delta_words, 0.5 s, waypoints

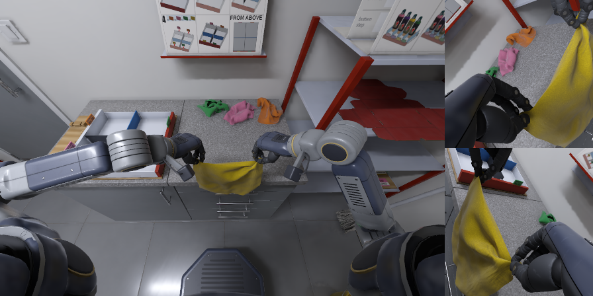R 123 436 288, -7 99 8, -70 -11 70, 0, tips 18 49 121, 19 60 126, 3 47 121, -10 43 56, -22 42 51. L -87 438 290, 6 99 9, -53 11 -84, 0, tips 21 -47 122, 31 -57 126, 7 -48 123, -10 -43 56, -22 -42 51. Base. Head 0 52. Camera 634, 0 79 61, 100 0 0

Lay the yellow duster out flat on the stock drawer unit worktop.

R left 1 down 112 away 14 tipnear 3 tipright 3t502525485i501479492m503492495r500500500l500500500 L down 111 away 13 tipnear 4 ccw 2 tipleft 2t500471483i490519492m498511493r500500500l501501501 B500500500
